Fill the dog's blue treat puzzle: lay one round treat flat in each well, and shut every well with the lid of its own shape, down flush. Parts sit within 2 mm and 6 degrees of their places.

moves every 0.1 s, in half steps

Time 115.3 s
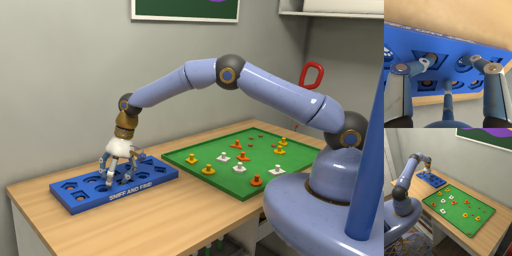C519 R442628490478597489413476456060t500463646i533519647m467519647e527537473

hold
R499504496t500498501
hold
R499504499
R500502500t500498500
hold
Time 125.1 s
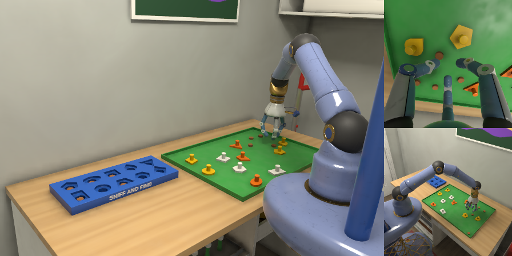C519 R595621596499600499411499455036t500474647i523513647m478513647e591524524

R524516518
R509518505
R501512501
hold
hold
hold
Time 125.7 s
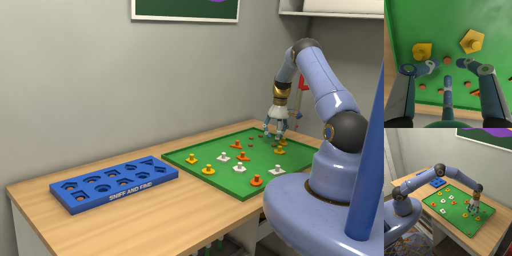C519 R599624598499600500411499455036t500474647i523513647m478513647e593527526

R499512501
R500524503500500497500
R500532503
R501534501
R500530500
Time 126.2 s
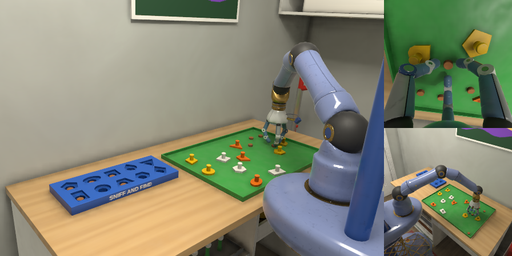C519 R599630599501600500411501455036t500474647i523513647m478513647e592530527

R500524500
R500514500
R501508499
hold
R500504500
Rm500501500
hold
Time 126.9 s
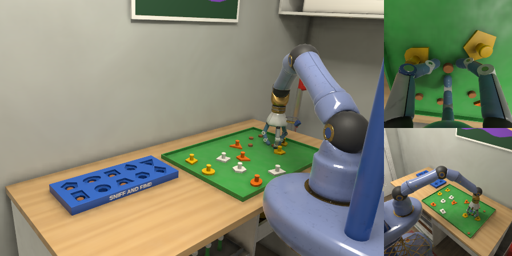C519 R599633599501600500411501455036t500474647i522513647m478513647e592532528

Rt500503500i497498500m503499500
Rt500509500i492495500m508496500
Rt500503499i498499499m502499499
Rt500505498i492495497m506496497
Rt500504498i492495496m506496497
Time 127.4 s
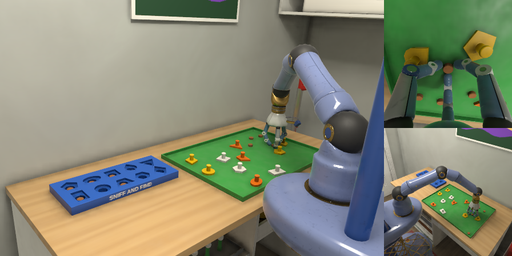C519 R599633599501600500411500455023t500481645i517510645m483509645e592532528

Ri493496498
hold
Rm503499500
hold
hold
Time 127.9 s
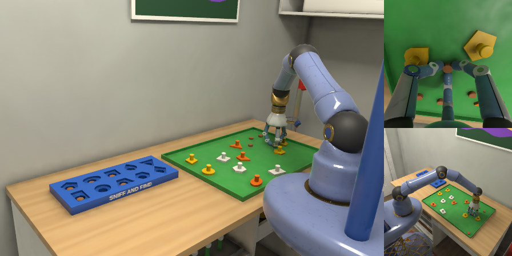C519 R599633599501600500411501455018t500482645i515508645m485508645e592532528

R500490500m503499499
R497478497500500503500
R489462492
R476452485
R451454467e467452465
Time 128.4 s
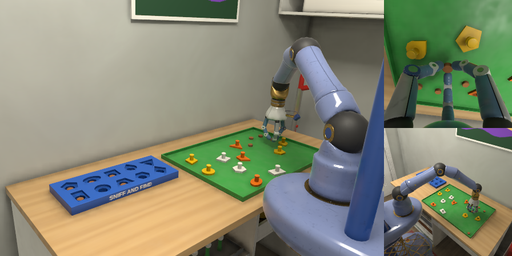C519 R595624596499600501411500455018t500482645i515508645m486508646e592526525

R430466452
R414482442
R407494438m503498498
R404500435
R404500435
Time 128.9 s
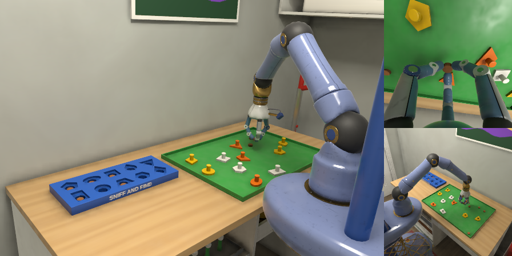C519 R571620580500600501411500455018t500482645i515508645m486508645e580515514

R405500437
R405502434
R405502434
R405502437e454488458
R404502435
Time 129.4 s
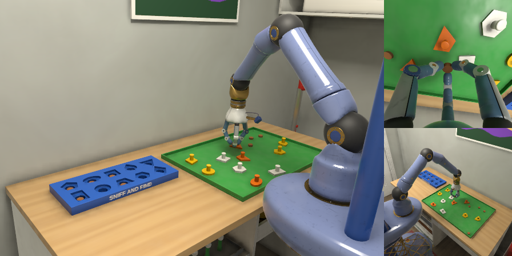C519 R546620563500600500411500455018t500482645i515508645m486508645e568510503

R403502434
R405502434
R404502435
R405502437
R404502435i498498499
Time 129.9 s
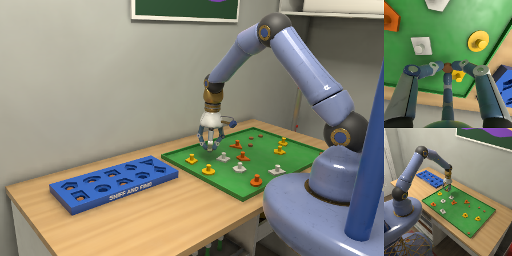C519 R520620545500600500411500455018t500482645i515508645m486508645e557510493

R405502434
R405502434
R405502434e457516461
R404502435
R404502435
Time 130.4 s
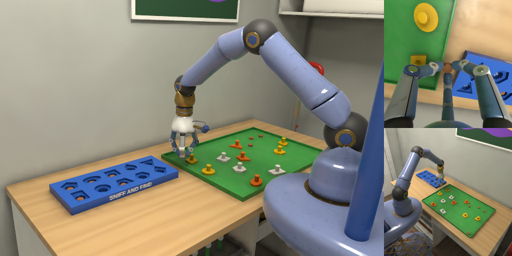C519 R495620528500600500411500455018t500482645i515508645m486508645e546514483

R404502435i497499499
R405504434
R407504435
R414506442500500503500i497498499
R426510450
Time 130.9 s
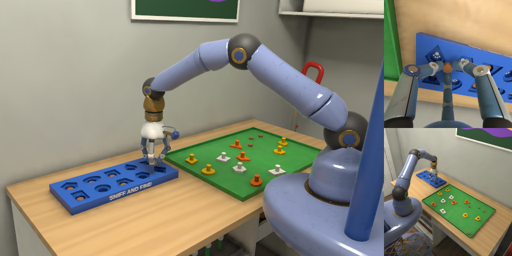C519 R471621512500600500411500455018t500482645i515508645m486508645e535523476

R443518459
R460524472
R480522486
R493520496t500502500m502498499
hold
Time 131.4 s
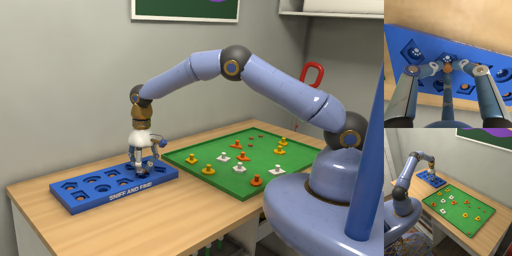C519 R463625507500600500411500455018t500482646i515508645m486507645e530531474

hold
hold
R500502500
R500504500
R503508500
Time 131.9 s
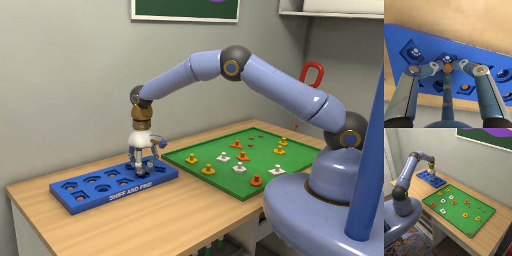C519 R463626507500600500411500455018t500482646i515508645m485507645e530531474

R506510500501500499500m502499499
R504510499
R501508499
hold
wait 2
Rt500501499i499499499m501500499
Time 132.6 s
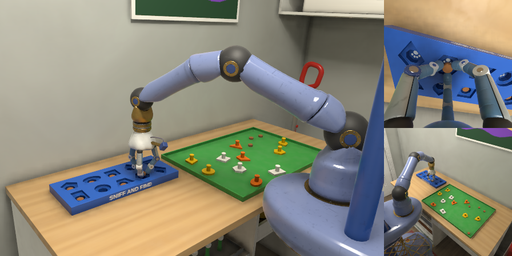C519 R464627506500600500411500455018t500482646i515508645m485507645e529531474

Rt500499500i499500500m501500500
Ri501501500m499500500
Rt500498500i502501500m498501500
Rt500498500i502501500m498501500
Rt500498500i503501500m498501500
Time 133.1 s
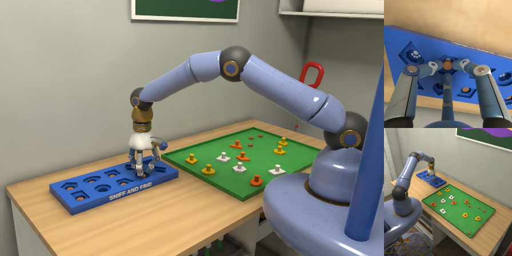C519 R464627506500600500411500455022t500480646i516509646m484508645e530531474

Ri503502501m498502501
Rt500498500m498502501
Rm498502501
hold
Ri501501500
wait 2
R501492501t500497500i503502500m497502500
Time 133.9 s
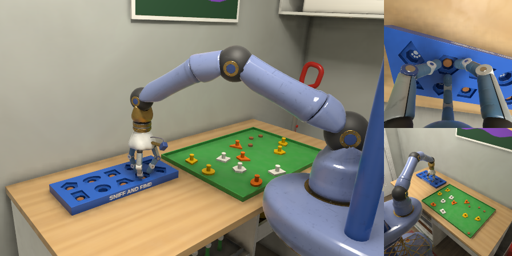C519 R464627506500600500411500455029t500477646i520511646m481511646e530531474

R504480504
R519472515499500501500
R537474530e523464505
R558480550
R570490559
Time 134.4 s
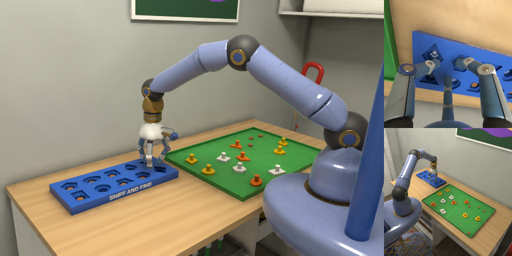C519 R471621513499600500411499455035t500474646i522513646m478512646e534524475

R581496569
R586500572
R588500573
R586502572
R586502572
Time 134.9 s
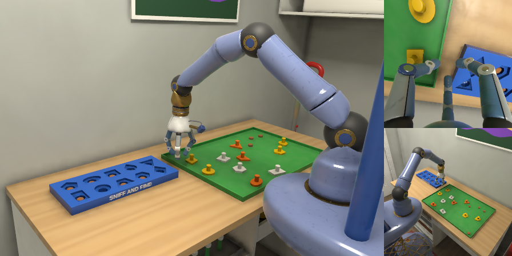C519 R494620531499600500411499455036t500474646i522513646m478512646e545516485

R588502573
R588502573e532490531
R588502573500500497500e530494532
R585502573e535496536
R588502573e538498539
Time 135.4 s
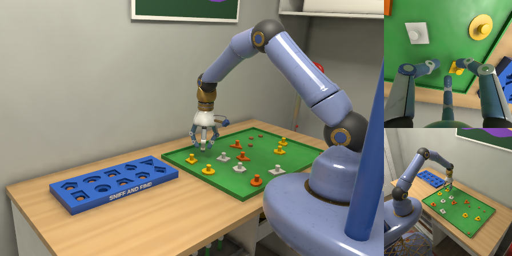C519 R519621553500600500411499455036t500474646i522513646m478512646e554514495

R588502573e538502539
R588502573e538504539
R589502575e538508539
R588502573
R586502572
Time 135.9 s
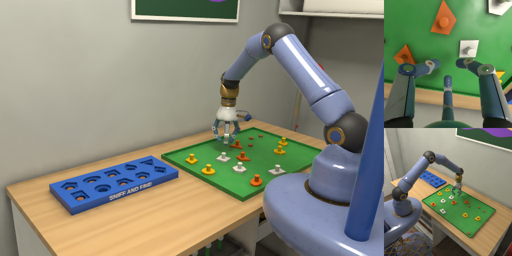C519 R542620572500600499411499455036t500474646i522513646m478512646e564516506

R588502573
R588504573
R586504572
R579504565
R568506557
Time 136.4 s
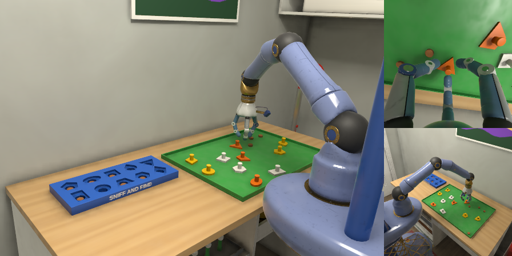C519 R564621591500600499411499455036t500474646i522513646m478512646e575523518

R553510546
R542512535
R523516519
R507516507
R500512500
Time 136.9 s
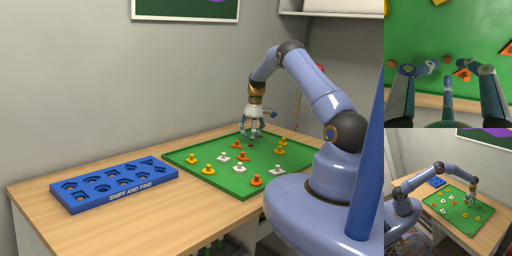C519 R572624597500600500411500455036t500474646i522513646m478512646e580529524

hold
R500502500
hold
R500504500
R500512500
R501522501
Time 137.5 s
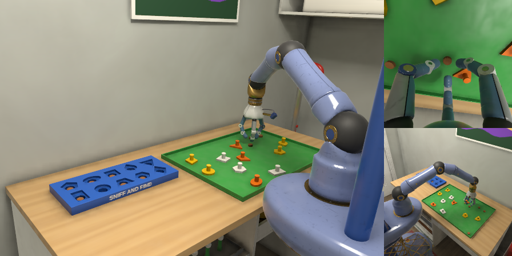C519 R572625597500600500411500455036t500474646i522513646m478512646e580529524

R500532503
R501534501
R500530500e492512503
R500522500
R500516500
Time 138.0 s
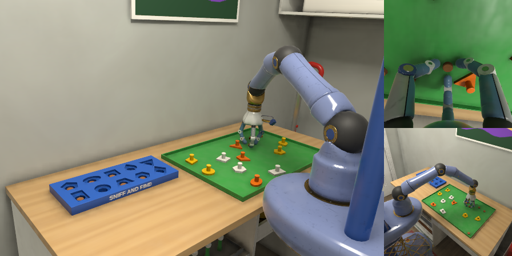C519 R572632597500600500411500455036t500474646i522513646m478512646e579533526

R500510500
hold
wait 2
Rt500505501i496498501m504498501
Rt500510501i491495501m509495501
Rt500502500i498500500m502499500
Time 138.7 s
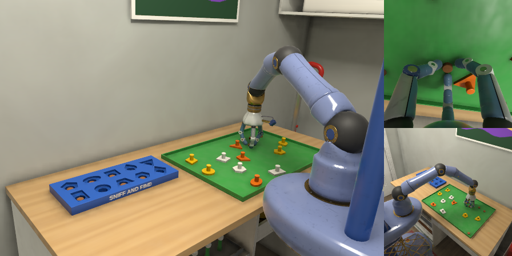C519 R572632597500600500411500455026t500481647i521511648m482510647e579534526

Rt500505498i491496497m507496497
Rt500505498i489495496m507496497
R501504501i490495497
hold
Ri496497498
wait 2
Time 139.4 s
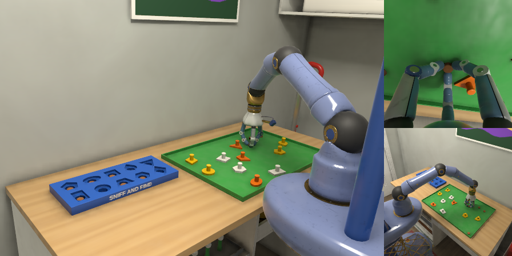C519 R572633597500600500411500455018t500483646i515509646m486508646e579534526

R500492500
R499478499
R487460493501500499500
R473452485
R450456471
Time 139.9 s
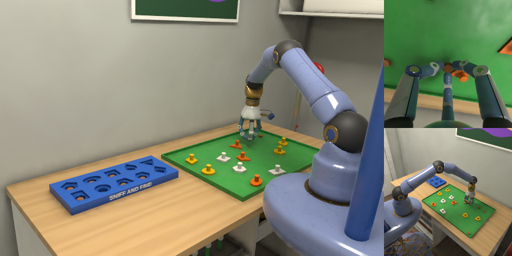C519 R568624595500600501411501455018t500483646i515509646m486508646e578528523

R430468457
R413482446
R406494442
R403500442
R403502442
